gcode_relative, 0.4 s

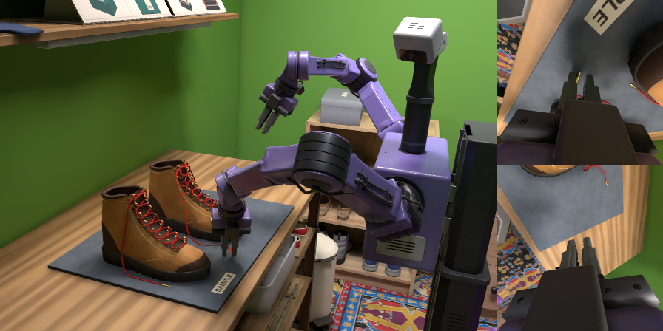R 470 -74 291, 45 -1 -89, 89 -10 45, 12. L 458 211 37, 12 -23 -97, 89 45 0, 14. Base. Camera 58 1267 671, 30 -89 -34, -94 -33 4

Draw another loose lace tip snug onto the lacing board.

T1 G91 G1 X0.0 Y0.0 Z0.0 A0.0 B0.0 C0.0 S49.4
T2 G91 G1 X-0.3 Y5.2 Z51.4 A1.7 B0.0 C-2.2 S50.8
